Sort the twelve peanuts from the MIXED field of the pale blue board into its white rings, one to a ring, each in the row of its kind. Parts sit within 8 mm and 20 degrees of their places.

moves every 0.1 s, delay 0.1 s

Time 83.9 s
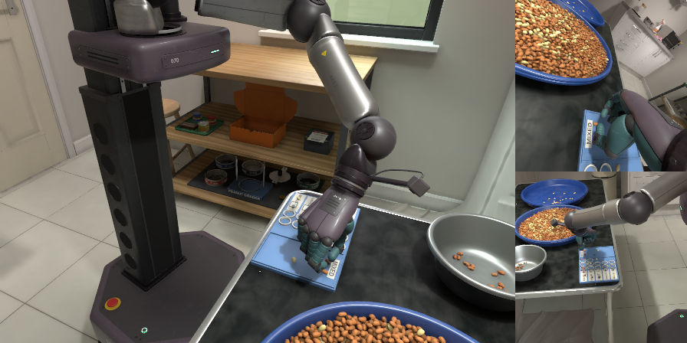C530 R532616364497600497428496431003t517533607i518560608m506543574r490540566l479539560e529527463

R498505503500515500500
hold
R499499500
hold
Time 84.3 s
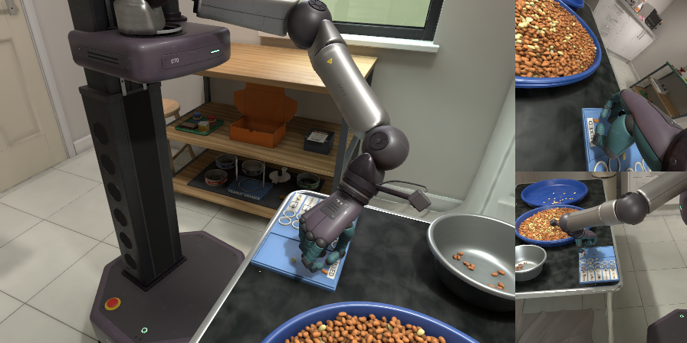C530 R531618365497600498415496448003t517533607i518560608m506543574r490540566l479539560e529529458

hold
hold
R499502498500496500500
R498505496500493500500
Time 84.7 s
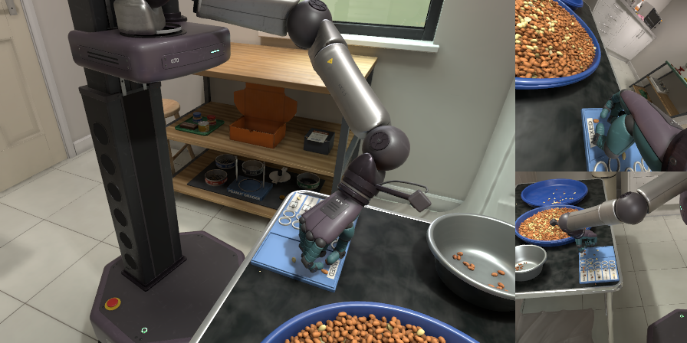C530 R531618365497600498415496448003t517533607i518560608m506543574r490540566l479539560e529529458

R498507496500493500500
R498508497
R499507498
R499505499
